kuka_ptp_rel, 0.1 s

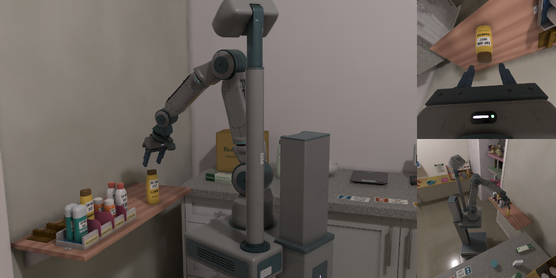R joints -17 7 -9 122 -12 22 21, 545 56 1109, 50 -2 -87, 3 100 0, 56. Torso joints 572. Base. Camera -866 1088 1501, 71 -68 -17, -69 -72 -2

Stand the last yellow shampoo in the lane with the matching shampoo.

PTP_REL {A1 0.10, A2 0.05, A3 -0.01, A4 -0.04, A5 0.17, A6 -0.02, A7 -0.24}
